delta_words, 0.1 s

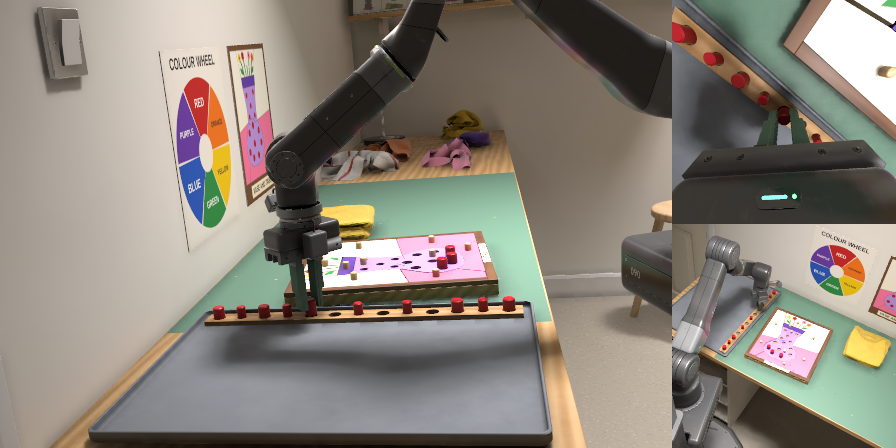R -80 382 1135, 0 100 0, 81 0 58, 17. Base. Camera 420, -2 23 97, 99 10 0

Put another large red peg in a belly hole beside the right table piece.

R right 4 up 26 away 4 tipaway 0 close 7 B500500500
